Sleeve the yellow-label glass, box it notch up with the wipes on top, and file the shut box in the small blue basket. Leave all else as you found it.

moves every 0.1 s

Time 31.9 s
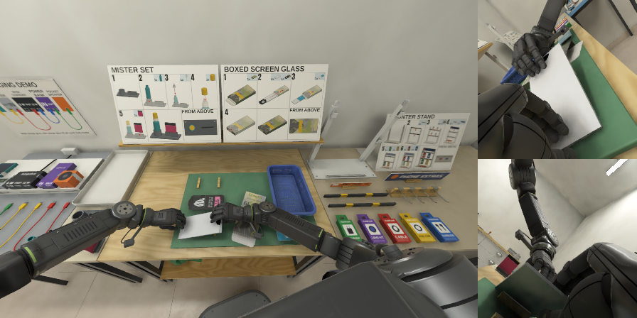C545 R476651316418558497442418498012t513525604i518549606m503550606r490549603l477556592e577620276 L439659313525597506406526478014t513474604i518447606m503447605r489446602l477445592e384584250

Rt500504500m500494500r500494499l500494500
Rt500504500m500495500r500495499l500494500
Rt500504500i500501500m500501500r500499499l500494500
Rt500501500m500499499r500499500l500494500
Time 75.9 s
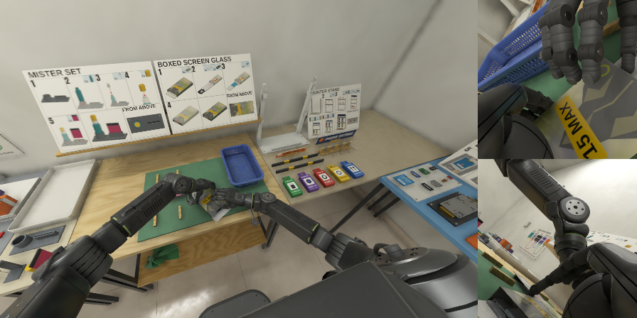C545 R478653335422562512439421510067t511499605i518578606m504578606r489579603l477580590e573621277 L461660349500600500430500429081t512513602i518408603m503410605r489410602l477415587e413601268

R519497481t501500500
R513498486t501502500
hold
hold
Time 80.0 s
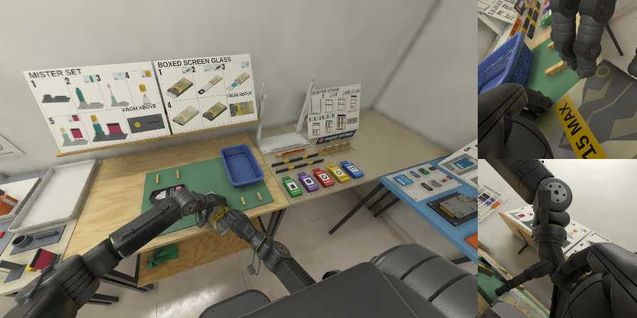C545 R488650314438558553456418537046t513509604i518568605m504568605r489568603l477570592e570624227 L475660330500600500426500433081t512513602i518409603m503410605r490409602l477415587e409605260

R498495502
R498494502t500503500
R497495503
R496498503t500503500
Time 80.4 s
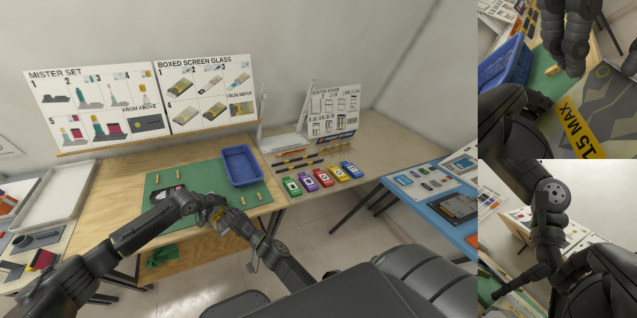C545 R488649315438558553456418537044t513511604i518568605m504568605r489568603l477570592e570624229 L475660330500600500426500433081t512513602i518409603m503410605r490409602l477415587e409605260

R497502502t500501500 Lt503491503m500503501r499501500
R498505501t500499500
R499505500t500499500
R500504499
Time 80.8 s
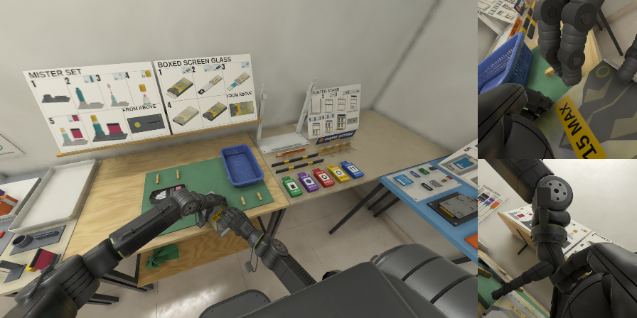C545 R487649316437558553456418537044t513512604i518568605m504568605r489568603l477570592e569625229 L475660330500600500426500433081t512514602i518409603m503410605r489409602l477415587e409605260

R502503498
R504502496
R505503495 Lt501490503
R505503494
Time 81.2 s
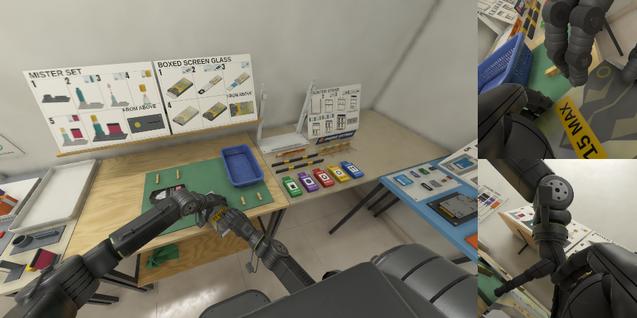C545 R487651315437558553456418537043t513512604i518568605m504568605r489568603l477570592e569625228 L475660330500600500426500433081t513514602i518409603m503410605r489409602l477415587e409605260

R505505494t500498500
R504505494
R504506495
R504506495 Lt500490503r501501500
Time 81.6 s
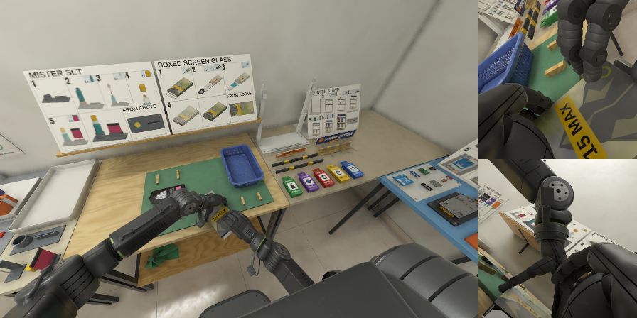C545 R489652314437558553456418537043t513512604i518568605m504568605r489568603l477570592e568624226 L475660330500600500426500433081t513513602i518409603m503410605r489409602l477415587e409605260

R507504492t499497500
R509503489e506495492
R510507488e504495491
R509513490t500499500e499498493
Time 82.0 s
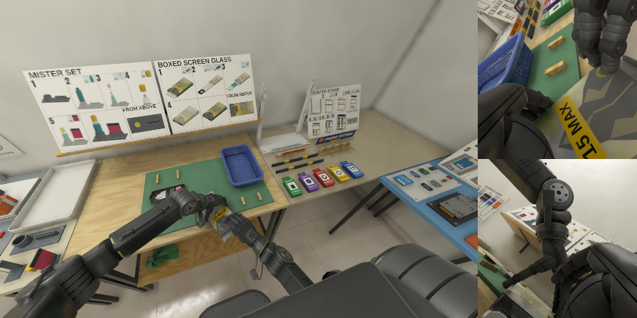C545 R491653311438558553456418537045t512510604i518568605m504568605r489568603l477570592e569623224 L475660330500600500426500433081t512514602i518409603m503410605r490409602l477415587e409605260

R506519493t500501500
R502521498
R497518503
R492513508
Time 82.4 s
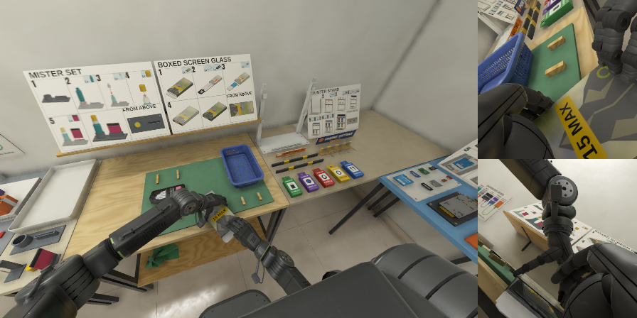C545 R492659310437557553456418537044t512511604i518568605m504568605r489568603l477570592e566624223 L475660330500600500426500433081t512514602i518409603m503410605r490409602l477415587e409605260

R491502509
R492492509t501500500
R493485507
R494482506
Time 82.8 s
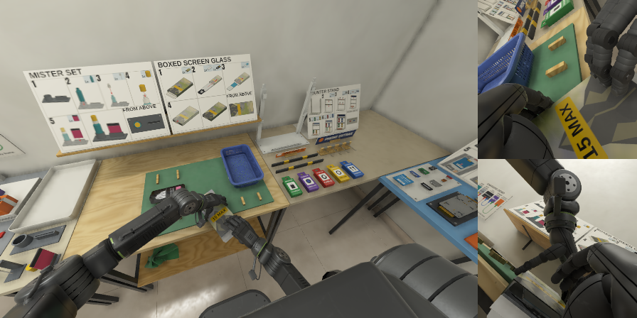C545 R490660312438558553456418537047t513508604i518568605m504568605r489568603l477570592e565625226 L475660331500600500426500433081t511513602i518409603m503410605r490409602l477415587e408605260

R495484505t500502501
R496489503t500501500
R497494502
R499497500
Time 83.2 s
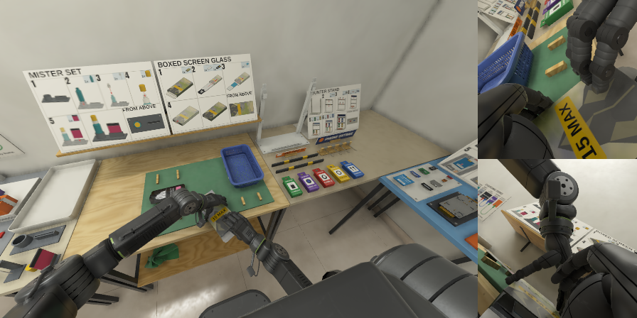C545 R488655314438558553456418537044t513511605i518568605m504568605r489568603l477570592e566625227 L475660330500600500426500433081t511513602i518409603m503410605r490409602l477415587e409605260

R503500496
R508502491
R511507487 Lt502491503i499506502m501503500
R512511486e502495490
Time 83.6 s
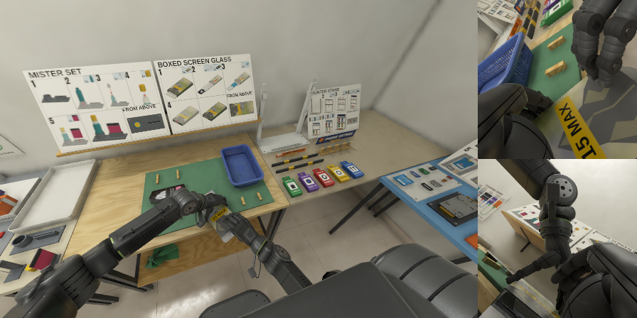C545 R490656312437558553456418537044t513511604i518568605m504568605r489568603l477570592e567624225 L475660330500600499426500433081t511514602i518409603m503410605r490409602l477415587e409605260

R509510489e501497493
hold
hold
hold
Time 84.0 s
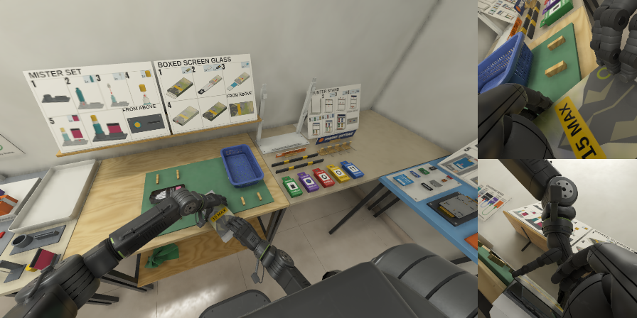C545 R492658310437557553456418537044t513511604i518568605m504568605r489568603l477570592e567623223 L475660330500600499426500433081t511514602i517409603m503410605r490409602l477415587e409605260

hold
R502500497t499497500i500503500m500503500r500503500l500503500 Lt503488504i500507503r499501500
R503499496t499493500i500507500m500507500r500507500l501504500 Lt503483504i500510503m500505500
R503501494500501500500 L500501499t503482505m500505501
R503503493t500495500 L500502499499500499500
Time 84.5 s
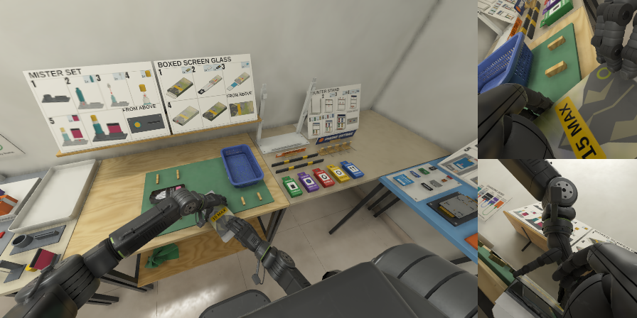C545 R493658309438558553456418537055t512506604i518573606m504573605r489574603l477574592e567623222 L475660330500600499426500433081t512513602i517409603m503410605r489409601l477415587e409605260

R501508495l500502499 L500502499498500498500i500510503r500501501
R500512498l500503499 L500503499498500497500
R497513503l500502499 L500503499498500497500
R494510506 L500503499r501504501
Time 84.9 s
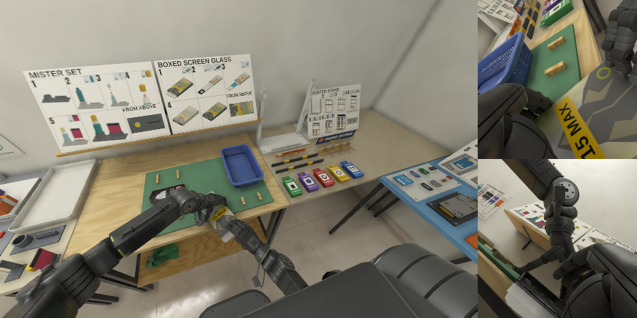C545 R493661308438557553456418537058t513504604i518574605m504575605r489575603l477576591e565623221 L475660330502600497426500433081t512513602i517409603m503410605r489409602l477415587e409605261

R493505508 L500503499
R493502508 L500503499499500499500
R495498506
R497497503
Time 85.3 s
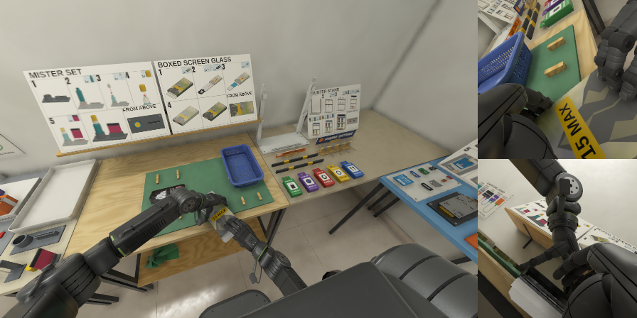C545 R491663311438557553456418537058t513504604i518574605m504575605r489575603l477576591e563625224 L475660330503600496426499433081t512514602i517409603m503410605r490410602l477415587e409605261

hold
R500498500
hold
hold
hold
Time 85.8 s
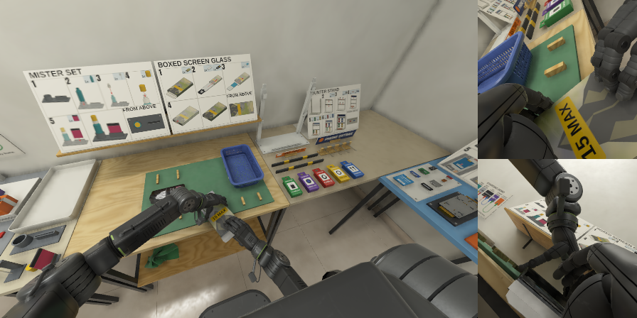C545 R490662311438558553456418537058t513504604i518574605m504575605r489575603l477576591e563625224 L475660330503600495426499433081t512514602i517409603m503410605r490410602l477415587e409605261

R502496498t500504500i500498500m500497500r500498500l500495501
R503492497t500506500i500496500m500495500r500496500l500494501
R504486496t500501500i500496500
R503480496i500495500m500495500r500495500
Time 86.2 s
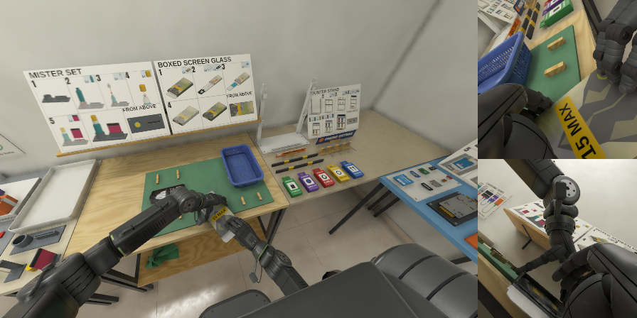C545 R491659311438558553456418537052t513506604i518571605m504570605r489571603l477570592e564624223 L475660330503600495426499433081t512514602i517409603m503410605r490410602l477415587e409605261

R500477499t500504500i500499500m500499500e514496500
R497476503t501515499i500495500m500498500e513498504
R494479506t502526496i500489499m500495499e510500509 Lt501482504i501510503m499505500
R492482509t502530493i499486498m500493499r500497500l500497500e506502511
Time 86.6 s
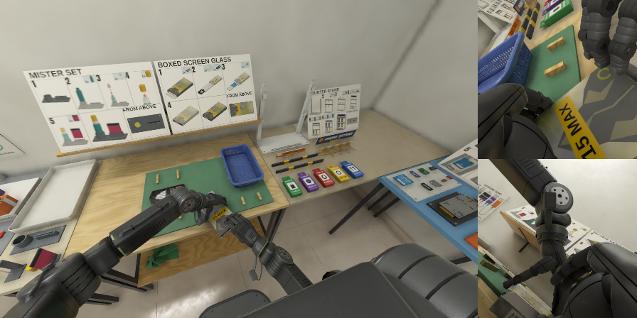C545 R490653312438558553456418538029t514523603i518563605m504566604r489568603l477570592e568623224 L475660331503600495426499433081t512513602i518409603m503410605r490410602l477415587e409605261

R491487510t499493501i500502500m500500501r500499500l500499500e503503512
R491490510e501504512
R494494507l500501500e500503509
Rl500501500e500502505
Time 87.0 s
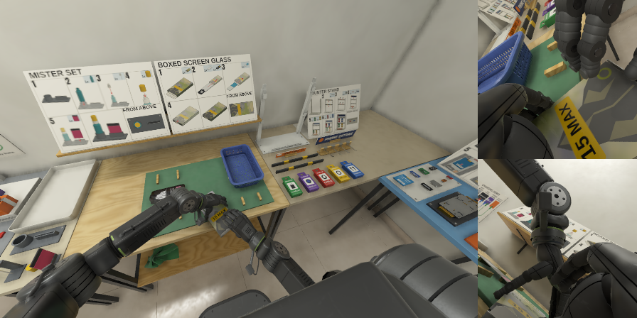C545 R488650314438558553456418537040t513515605i518567605m504567606r489567603l477569592e569624227 L475660330503600496426500433081t512513602i518409603m503410605r490410602l477415587e409605261

Rt500495500
Rt500495500
Rt500495500
Rt500494500
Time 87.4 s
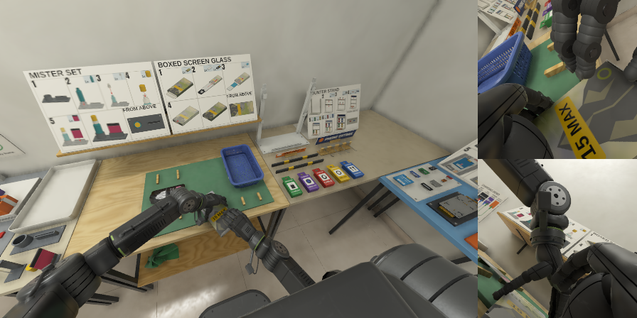C545 R488650315438558553456418537042t513513604i518567605m504568606r489567603l477570592e569624228 L475660330504600496426500433081t512513602i518409603m503410605r490410602l477415587e409605261

hold
R499501501t499494500
R498502502
R498502502t499494500
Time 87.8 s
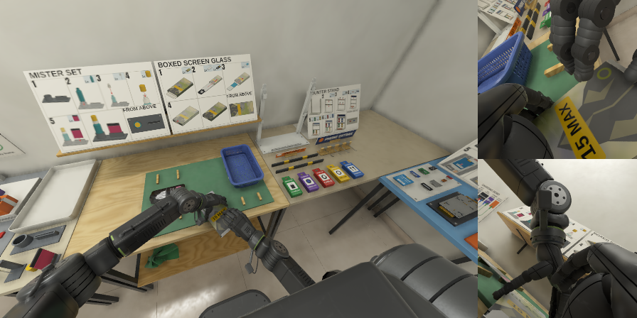C545 R487650315438558553456418537044t513511604i518567605m504568606r489567603l477570592e569625228 L475660330504600496426500433081t512513602i518409603m503410604r490410602l477415587e409605261

R498502501
Rt500499500
Rt499500500
R500500500t500501500
hold
Li499509503m501505501r500504501
hold
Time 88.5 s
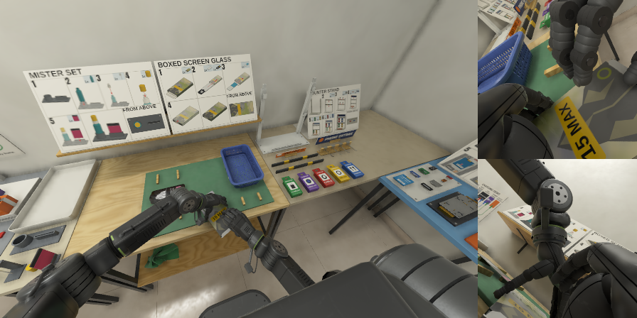C545 R487650316438558553456418537045t512510604i518567605m504568606r489567603l477570592e568625228 L475660330503600496426500433081t512513602i518408603m503410605r490410602l477415587e409605261

Rt500501500
R501500499
R502500498
R503501496
R504502495
R504504495
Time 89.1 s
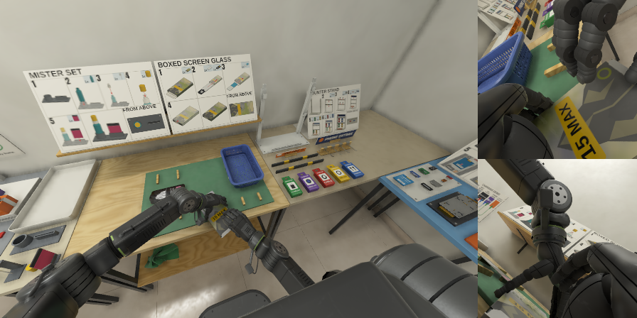C545 R488651315438558553456418537044t512511604i518567605m504568606r489567603l477570592e568625227 L475660330504600496426500433081t512513602i517408603m503410605r490410602l477415587e409605261

R504506495
R504507495
R504507494
R507505492
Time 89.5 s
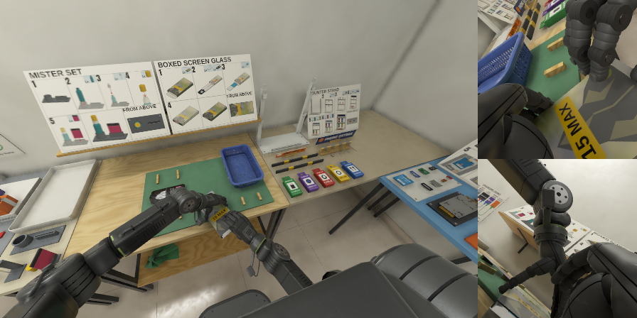C545 R489652313438557553456418537040t512515604i518567605m504568606r489567603l477570592e568624226 L475660330504600496426500433081t512513602i517408603m503410605r490410602l477415587e409605261

R509503490t501495501 Lt500484504i500510503m500506501
R510507489t501496501e502495490
R508512490t501496500e498497491
R506512493e497499494
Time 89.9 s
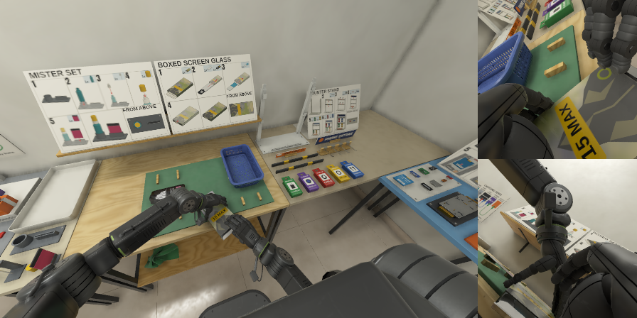C545 R491655310438558553456418537045t513510605i518567605m504568606r489567603l477570592e568623222 L475660330504600496426500433081t512514602i518409603m503411605r490411602l477415587e409605261

R503508496t500501500e497500497
Re499500499
hold
hold
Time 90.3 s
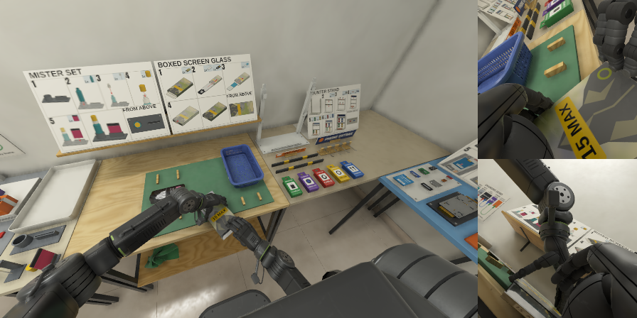C545 R492657310438558553456418537045t513510605i518567605m504568606r489567603l477570592e567623222 L475660330504600496426500433081t512514602i518409603m503411605r490411602l477415587e409605261

hold
R500507500
R499513501
R495515504
R492512508
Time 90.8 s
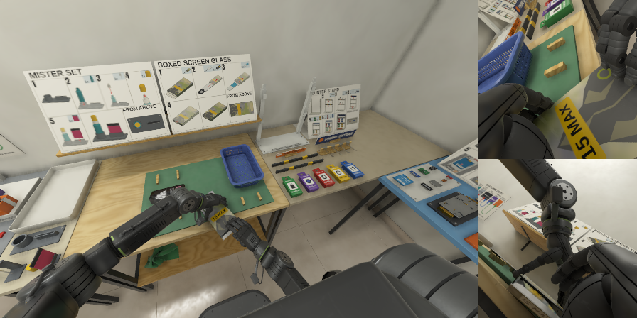C545 R492659310438557553456418537044t513511605i518567605m504568606r489567603l477570592e565624222 L475660330503600496426500433081t512514602i518409603m503411605r490411602l477415587e409605261

R491502509
R493492508
R495485506
R496482504e510499505
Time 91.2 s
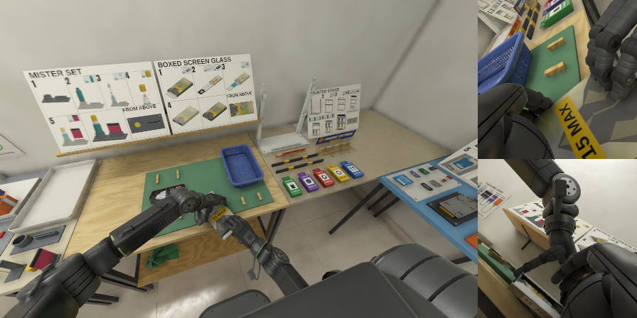C545 R489659313438558553456418537044t513511605i518567605m504568606r489567603l477570592e564625225 L475660330504600496426500433081t512514602i518409603m503411605r490411602l477415587e409605261

R496484504e508500506 Li501508503m499505501
R496489504e505501506
R497493503t499504499e502501505
R498497501e501501502
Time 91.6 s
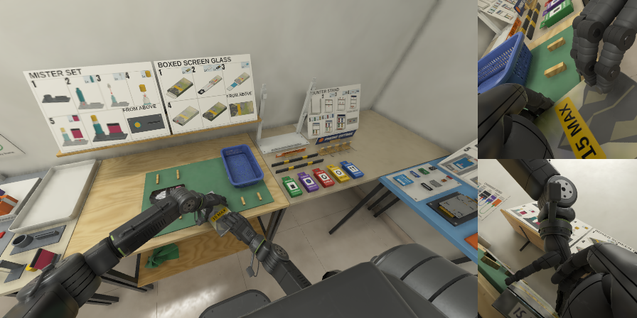C545 R488655314438558553456418537048t513507605i518567605m504568606r489567603l477570592e566625226 L475660330504600496426500433081t512514602i518408603m503411605r490411602l477415587e409605261

R502499497t499505499e501499497
R507502492t500506500e501497492
R510507488t500507500e500495488
R511511486t500503500e499495487
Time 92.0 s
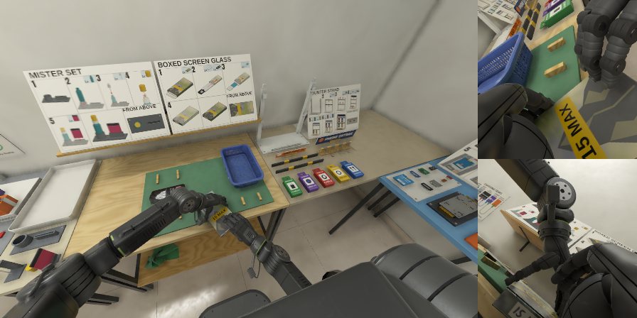C545 R489655313438558553456418537044t512511604i518567605m504568606r489567603l477570592e566624225 L475660330504600496426500433081t512514602i518408603m503411605r490411602l477415587e409605261

R509511489t500499500e498497490
Re499498494
hold
hold
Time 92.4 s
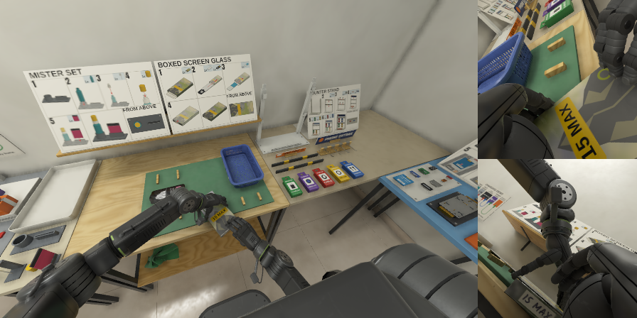C545 R492658310438557553456418537043t512512604i518567605m504568606r489567603l477570592e566623222 L475660330504600496426500433081t512514602i518408603m503411605r490411602l477415587e409605261

hold
hold
R501500499500498501500t500501500i500499500m500499500l500499500
R501501500501495501500
R501503500502490503500 Li499509503m501504501
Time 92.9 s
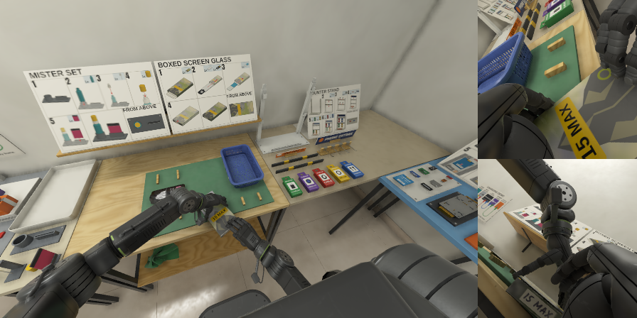C545 R492659310436557552456418536042t512512604i518567605m504567606r489567603l477569592e567623223 L475660331504600496426500433081t512514602i518408603m503411605r490411602l477415587e409605261

R502505501503486504500
R503506502503482505500
R503507502503479506500e519505540
R502506504503479506500
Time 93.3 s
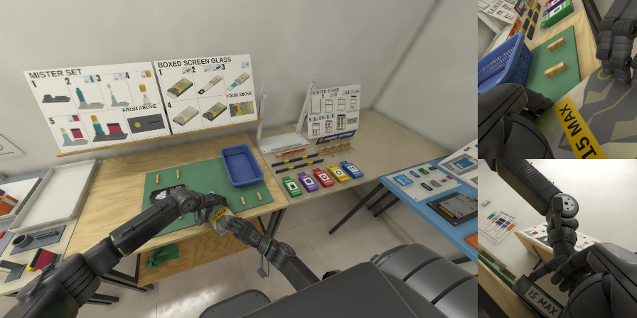C545 R492660310424551541455414525042t512512604i518567605m504567606r489567603l477569592e571625232 L475660330504600496426500433081t512514602i518408603m503411605r490411602l477415587e409605261

R500506506503481505500
R496504509502485504500
R491502513501490502500
R487501516
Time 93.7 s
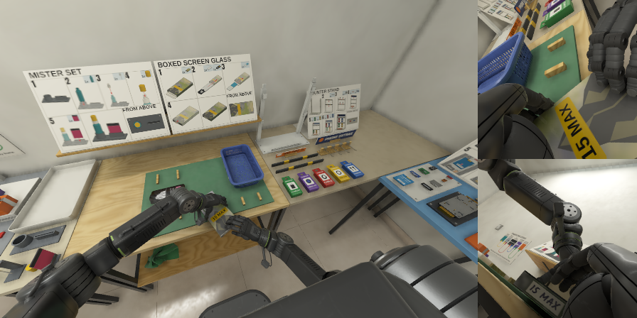C545 R490661313417547529456412516042t512512604i518567605m504567606r489567603l477569592e572627243 L475660330504600496426500433081t512514602i518408603m503411605r490411602l477415587e409605261

R485500517
R487500514500499500500
R491500510
R495499506
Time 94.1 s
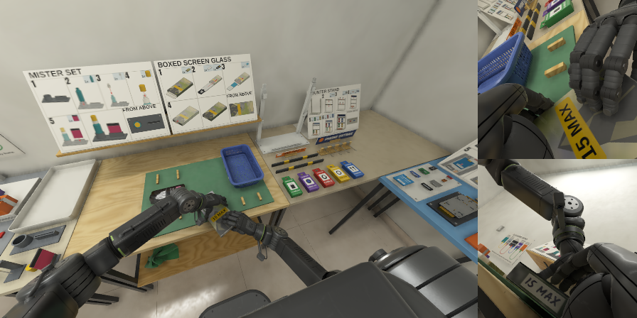C545 R486662317416547528455412515042t512512604i518567605m504567606r489567603l477569592e569628248 L475660330504600496426500433081t512514602i518408603m503411605r490411602l477415587e409605261

hold
R499499501
hold
hold
L500500499
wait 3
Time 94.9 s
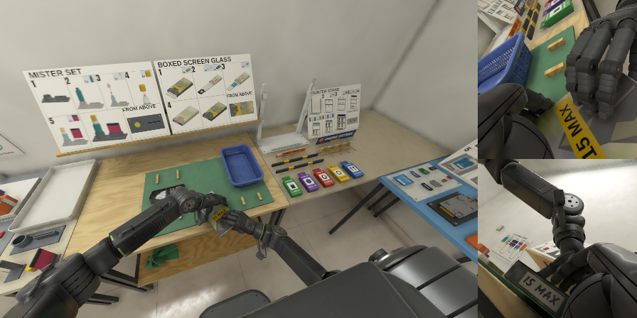C545 R486661317416547528455412515042t512512604i518567605m504567606r489567603l477569592e569628249 L475660330504600495426500433081t512514602i517409603m503411605r490411602l477415587e409605261

R500500499 L500499499
hold
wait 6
Rt500502500i500498500m500497500r500497500l500498500 Lt501486504i500507502m500504500r500502501
Rt500508500i500492500m500492500r500492500l500493500 Lt500495502i500502501m500501500r500501500
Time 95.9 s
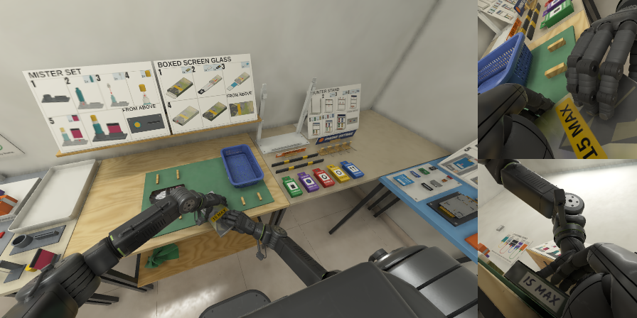C545 R486662317416547528455412515041t512513604i518566605m504566606r489567603l477568592e569628249 L475660330503600495426500433081t512514602i518409603m503411605r490411602l477415587e409605261

Rt500512500i500488500m500487500r500488500l500489500 Lt500501500i500499500m500499500r500499500
Rt500511500i500488500m500488500r500487500l500489500 Li500498499m500498499l500499499
Rt500501500i500494500m500494499r500494499l500496500 Lt500501499i500497499m500498499r500498499l500498498
Rt500505499i500497499m500497498l500495500 Lt500501499i500497498m500497498r500497499l500496498
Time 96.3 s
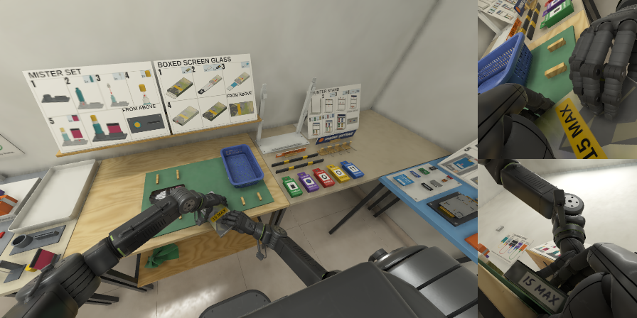C545 R486661317416547528456412515026t513519605i518557606m504558607r489556603l477557592e568628249 L475660330503600496426500433081t512517601i517407603m503409605r490410602l477415587e409605261

Rt501515496i500493497m500496497r501497499 Lt500504498i500495497m500494497r500493496l500494496
Rt502524492i499489496m500494497r501498499 Lt501508494i500490492m500490494r500490494l500491494
Rt502521493 Lt501507495i500489491r500491494
Rt501517495i499487496m500490497r500496499l500499500 Lt501503497i500493494
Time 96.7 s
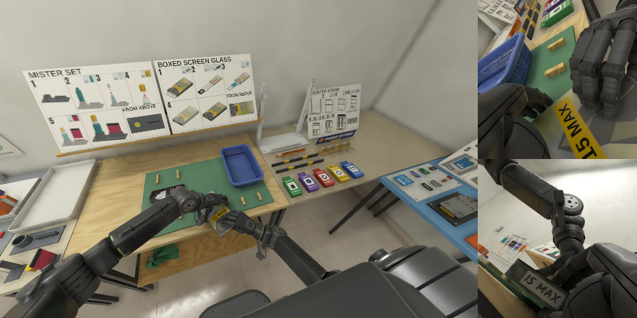C545 R486661317416546528456411515020t513525603i517558605m504559606r490557602l477554592e568628249 L475660330503600496426500433081t512523596i517400598m503400599r490400597l477406582e409605261

Rt501514496i500486496 Li500498499l500496497
Li500502502l499497497
hold
hold
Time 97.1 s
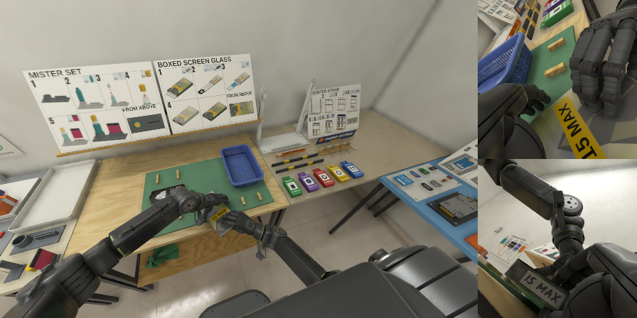C545 R486661318416546528457411514020t513525603i518557605m504558606r489557602l477553592e568628249 L475660330503600496426500433081t513523596i517398597m503399598r489398595l477404579e409605261

hold
L500498499
L499496499
L498488499
L496478499501500500500
L488469497502500499500
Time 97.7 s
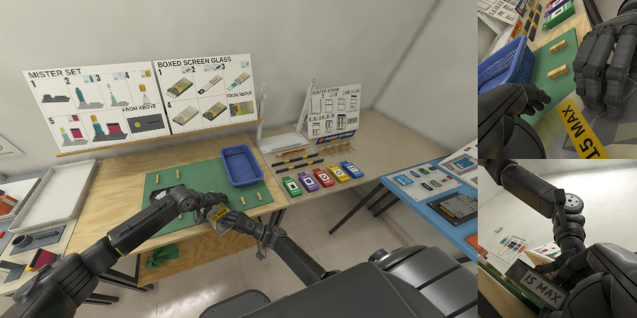C545 R486661318416546528457411514020t513525603i518557605m504558606r489557602l477553592e568628249 L474657330503600496426500433081t513523596i517399597m503399598r489398595l477404579e408604261

R500500499 L477464495502501499500
R499496500 L462464492503502498500
R499490500t500514496r501495499 L449464490504502497500
R497480502 L441466489505502496500
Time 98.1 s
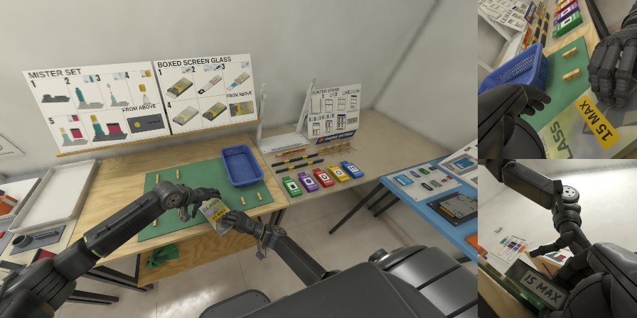C545 R486661318416546528457411514020t513525603i518557605m504558606r489556602l477553592e568628249 L467648329505600499425503434081t513523596i517399597m503399598r490398595l477404579e399599256

R496469504 L437466488505503496500
R496460506 L436467488505503496500
R497455508500501499500t501517495m500492497l500498500e520493507 L435466488506503496500
R499451512500503500500e521492510 L437467488506503496500
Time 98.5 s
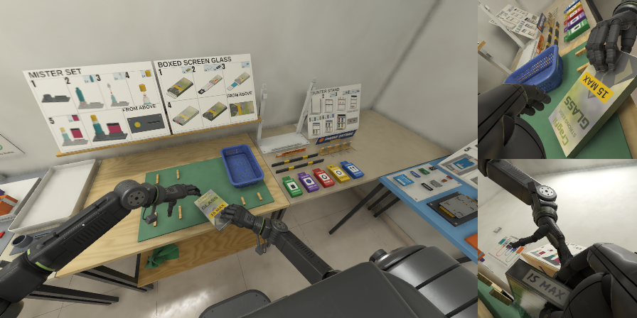C545 R485652319416547528455412515016t512525603i518554605m503554605r490553602l477553592e573627249 L448637326509600504424509436081t513523596i517399597m503399598r490398595l476403579e387592246

R502448517500505500500e521492514 L440468489505503496500l500498498
R505447523500507501500t501517495i499488497r500498499l500498500e519491517 L450474491504502497500
R508448528501508501500e518491520 L462480493503501498500
R513455536501510501500 L478488495
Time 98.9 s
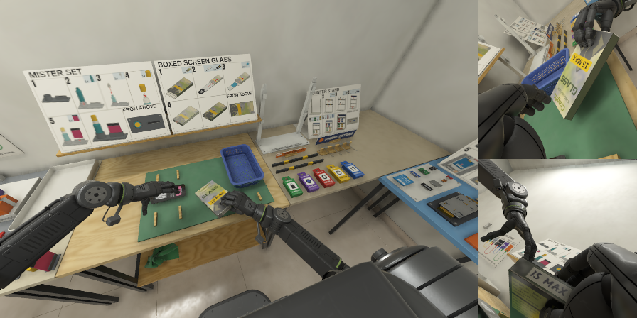C545 R486636325418548532455412518015t513526603i518554605m503553604r490552601l477551592e580624254 L431628323513599509422516439081t513523596i517399597m503399598r490398595l477403579e380586237

R518466544501511501500 L489494497
R524478553501512501500
R529489560500513501500
R532496564500513500500e493499526
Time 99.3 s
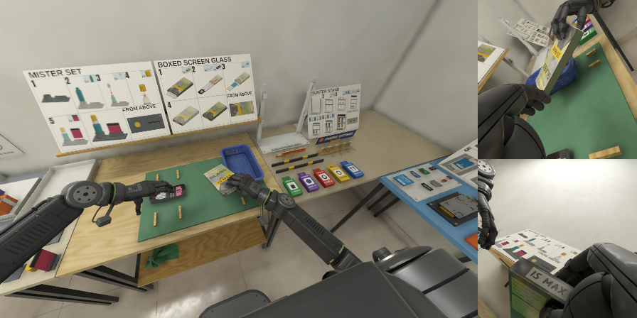C545 R492626342423547543459412523015t513526604i517554605m503553604r490552601l477550592e581622261 L427626322513599510422517439081t513523596i517399597m503399598r490398595l477402578e379585235

R533499566500513500500e490499528
R533500565501513500500e489498529
R532501563501513500500
R527501553500511500500
